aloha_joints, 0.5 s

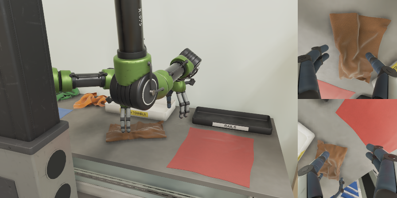R joints 14 -4 101 35 -77 118, 477 -256 133, 0 0 -100, -69 -72 1, 92, tips 0 -55 146, 12 54 147, -12 54 147. L joints -47 4 82 -37 -72 -106, 413 -53 64, -3 -1 -100, 94 33 -3, 92, tips 0 55 146, 12 -54 146, -12 -54 146. Torso joints 835. Base. Camera -478 -460 566, 88 30 -37, 32 -95 0
[-0.825, 0.064, 1.427, -0.638, -1.256, -1.852, 0.73, 0.000, 0.055, 0.146, 0.012, -0.054, 0.146, -0.012, -0.054, 0.146, 0.239, -0.066, 1.768, 0.602, -1.352, 2.064, 0.73, 0.000, -0.055, 0.146, 0.012, 0.054, 0.147, -0.012, 0.054, 0.147, 0.835, 0.000, 0.000, 0.000]

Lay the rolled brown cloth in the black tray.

[-0.788, -0.007, 1.520, -0.615, -1.252, -1.899, 0.74, 0.000, 0.055, 0.146, 0.012, -0.054, 0.146, -0.012, -0.055, 0.146, 0.187, -0.091, 1.733, 0.586, -1.261, 2.097, 0.74, 0.000, -0.055, 0.146, 0.012, 0.055, 0.147, -0.012, 0.055, 0.147, 0.835, 0.000, 0.000, 0.000]
